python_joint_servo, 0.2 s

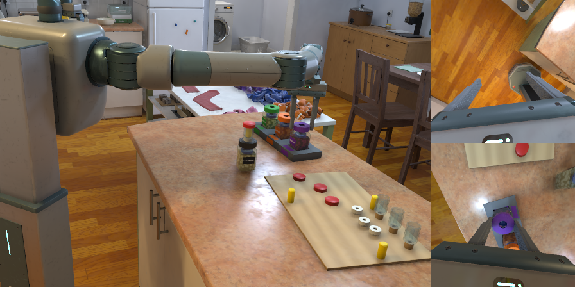R joints 92 66 -95 74 -88 87 165, 613 -608 110, 0 0 -100, -38 92 0, 60. L joints -27 130 40 122 123 -76 51, 458 312 306, 0 0 -100, 0 -100 0, 128. Torso joints 764. Base. Camera -928 -935 668, 85 36 -39, 41 -91 5
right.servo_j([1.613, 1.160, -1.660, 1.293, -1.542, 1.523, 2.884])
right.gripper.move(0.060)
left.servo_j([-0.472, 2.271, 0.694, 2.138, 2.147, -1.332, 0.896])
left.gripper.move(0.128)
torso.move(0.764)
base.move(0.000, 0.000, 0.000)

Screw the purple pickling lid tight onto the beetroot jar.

right.servo_j([1.611, 1.158, -1.660, 1.290, -1.543, 1.522, 2.917])
right.gripper.move(0.050)
left.servo_j([-0.473, 2.271, 0.694, 2.137, 2.147, -1.331, 0.896])
